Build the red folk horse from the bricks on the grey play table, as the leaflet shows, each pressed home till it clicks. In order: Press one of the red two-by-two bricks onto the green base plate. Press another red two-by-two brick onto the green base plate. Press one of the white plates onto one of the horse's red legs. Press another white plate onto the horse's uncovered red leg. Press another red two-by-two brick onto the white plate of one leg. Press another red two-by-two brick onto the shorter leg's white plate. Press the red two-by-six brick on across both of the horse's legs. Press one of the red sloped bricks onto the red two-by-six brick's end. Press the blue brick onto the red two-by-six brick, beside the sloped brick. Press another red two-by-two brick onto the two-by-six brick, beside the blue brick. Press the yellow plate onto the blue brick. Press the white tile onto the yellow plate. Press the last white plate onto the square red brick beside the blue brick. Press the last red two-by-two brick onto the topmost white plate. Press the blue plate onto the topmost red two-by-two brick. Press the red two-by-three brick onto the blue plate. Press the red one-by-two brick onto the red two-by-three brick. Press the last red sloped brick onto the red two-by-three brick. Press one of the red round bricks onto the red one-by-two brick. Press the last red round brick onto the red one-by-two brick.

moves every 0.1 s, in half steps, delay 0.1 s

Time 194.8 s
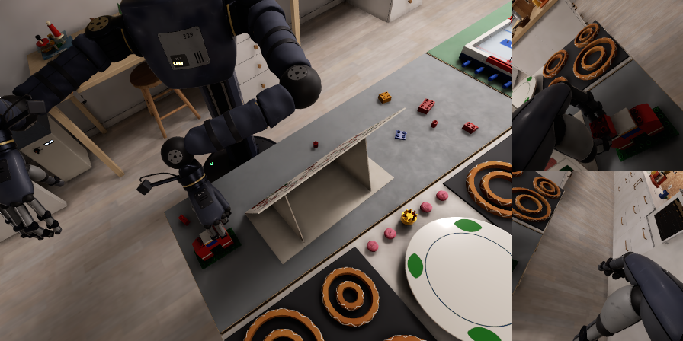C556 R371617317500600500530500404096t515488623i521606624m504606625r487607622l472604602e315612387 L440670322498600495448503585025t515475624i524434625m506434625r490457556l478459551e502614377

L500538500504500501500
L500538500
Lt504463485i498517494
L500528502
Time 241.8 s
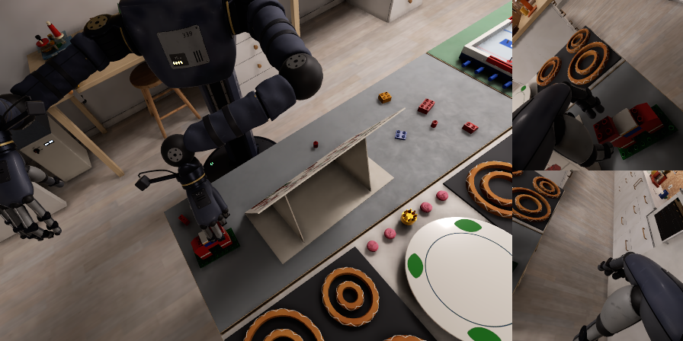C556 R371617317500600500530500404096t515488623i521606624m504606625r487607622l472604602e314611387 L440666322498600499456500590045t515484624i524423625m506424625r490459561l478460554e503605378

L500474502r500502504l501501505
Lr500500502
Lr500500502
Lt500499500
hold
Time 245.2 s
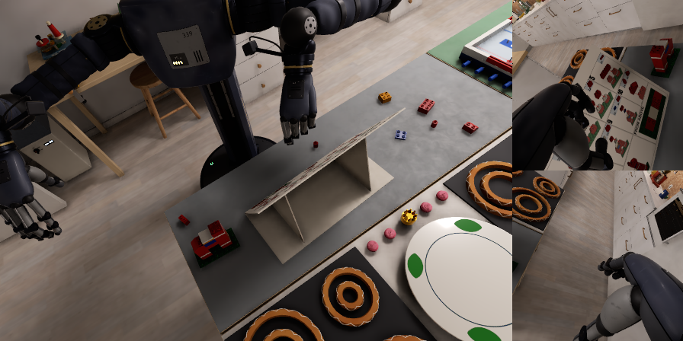C556 R371617317500600500530500404096t515488623i521606624m504606625r487607622l472604602e314611387 L503635368499600500517501598026t516482606i516425607m506456574r490460566l479461560e560604447

L586522565500508500500
L586522565502506498500e490538618
L586520565502506498500
L586520565500506500500
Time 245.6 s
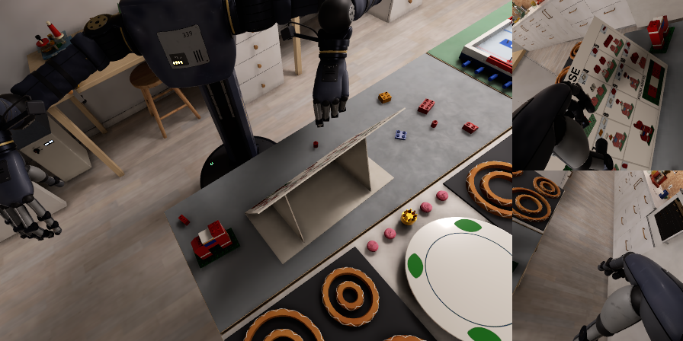C556 R371617317500600500530500404096t515488623i521606624m504606625r487607622l472604602e314611387 L521640382499600499522501597026t516482606i516425607m506456574r490460566l479461560e559612474

L586522565502506500500
L586522565e465532586
L586522565500504498500e462532576
L585526563500504498500e463528566
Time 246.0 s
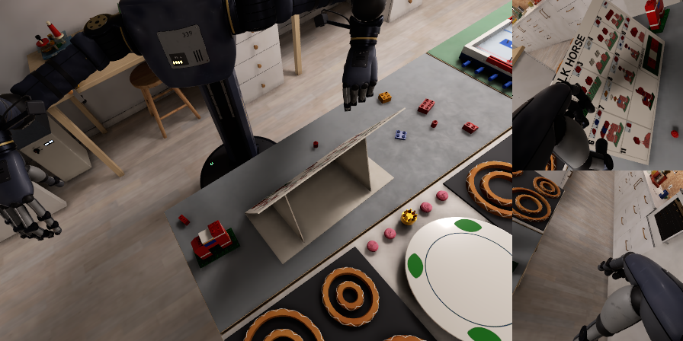C556 R371617317500600500530500404096t515488623i521606624m504606625r487607622l472604602e314611387 L540645397499600499525501597026t516482606i516425607m506456574r490460566l479461560e551619494

L587530559502504500500e469520551
L586538553502504500500e474520534
L585548547502506498500
L584558535500506498500
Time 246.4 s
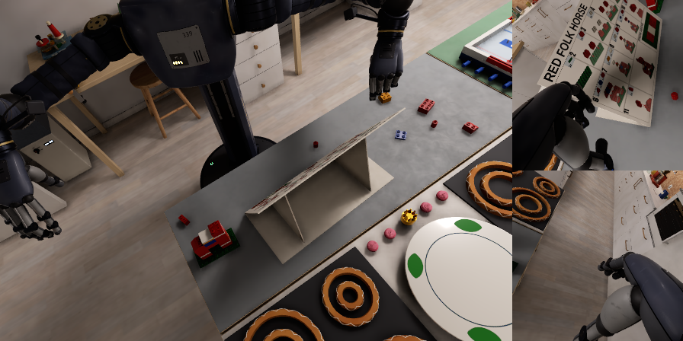C556 R371617317500600500530500404096t515488623i521606624m504606625r487607622l472604602e314611387 L557652407499600500528500596026t516482606i516425607m506456574r490460566l479461560e545623503

L578568523500506500500
L568580507500506498500e506516485
L557590490500506498500
L550594479500506498500
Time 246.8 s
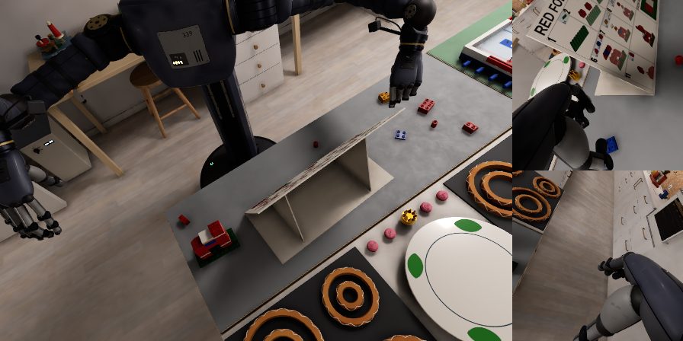C556 R371617317500600500530500404096t515488623i521606624m504606625r487607622l472604602e314611387 L572670409499600500533501595026t516482606i516425607m506456574r490460566l479461560e546626500

L543594474502508498500
L535588475500508498500
L529578478500506498500e516516457
L518560485
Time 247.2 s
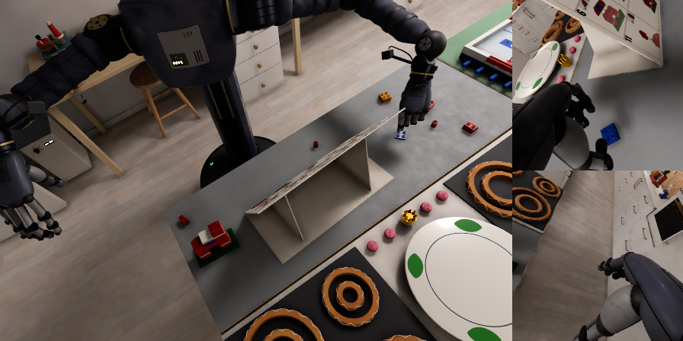C556 R371617317500600500530500404096t515488623i521606624m504606625r487607622l472604602e314611387 L580689404500600500538500593026t516482606i516425607m506456574r490460566l479461560e551628490

L509542493500502498500
L504522497
hold
hold
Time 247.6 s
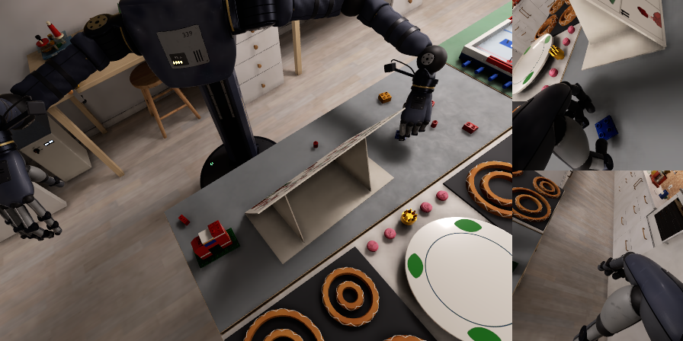C556 R371617317500600500530500404096t515488623i521606624m504606625r487607622l472604602e314610387 L582695403500600500539500592026t516482606i516425607m506456574r490460566l479461560e552629487

hold
L500510502e500514500
L500520502
L500524502
L500520500
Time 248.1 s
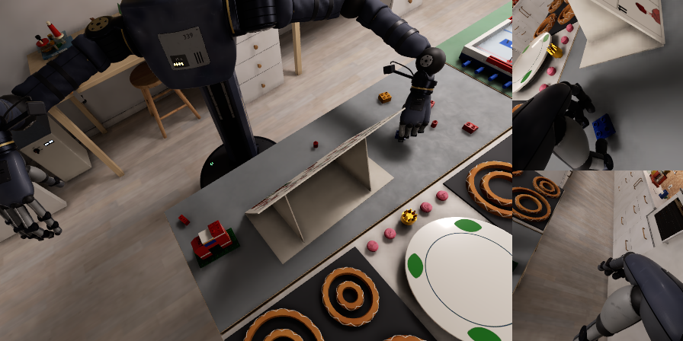C556 R371617317500600500530500404096t515488623i521606624m504606625r487607622l472604602e315611387 L582698403500600500539500592026t516482606i516425607m506456574r490460566l479461560e552632487

L500516500
L500510498
L500506500
hold
